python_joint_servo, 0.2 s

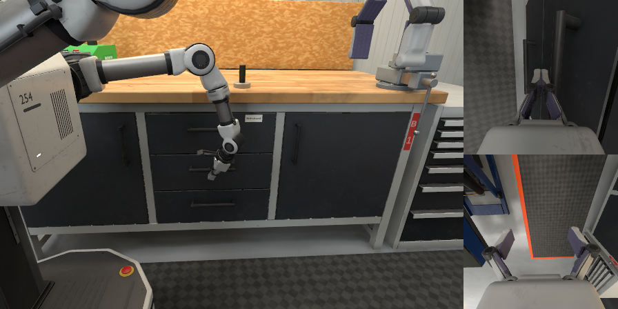R joints 125 0 17 0 -108 0, 685 -248 600, 0 0 -100, 0 100 0, 96. L joints 104 13 86 -45 -46 33, 476 429 86, -38 39 -84, 1 91 42, 0. Torso joints 385. Camera 476 -590 627, 7 91 -40, 100 -7 2
right.servo_j([2.188, 0.001, 0.300, -0.001, -1.887, 0.000])
right.gripper.move(0.096)
left.servo_j([1.811, 0.222, 1.507, -0.789, -0.800, 0.570])
left.gripper.move(0.000)
torso.move(0.385)

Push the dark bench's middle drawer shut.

right.servo_j([2.189, 0.001, 0.303, -0.001, -1.886, 0.000])
left.servo_j([1.823, 0.197, 1.527, -0.777, -0.795, 0.588])
